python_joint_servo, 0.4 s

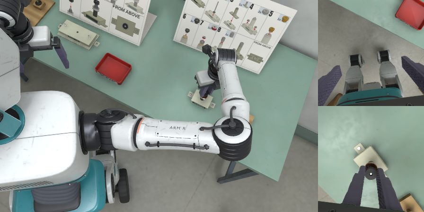R joints 43 118 -66 105 -74 68 159, 234 -600 85, -1 0 -100, 16 -99 0, 24. L joints 118 7 -81 100 -60 96 -83, 302 -38 285, 0 0 -100, 0 -100 0, 128. Torso joints 329. Base. Camera -147 -298 1044, 34 -10 -94, -14 -99 6
right.servo_j([0.757, 2.062, -1.152, 1.832, -1.298, 1.181, 2.781])
right.gripper.move(0.024)
left.servo_j([2.055, 0.119, -1.411, 1.749, -1.055, 1.681, -1.443])
left.gripper.move(0.128)
torso.move(0.329)
base.move(0.000, 0.000, 0.000)

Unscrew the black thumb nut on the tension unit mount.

right.servo_j([0.783, 2.059, -1.166, 1.836, -1.312, 1.191, 2.282])
right.gripper.move(0.017)
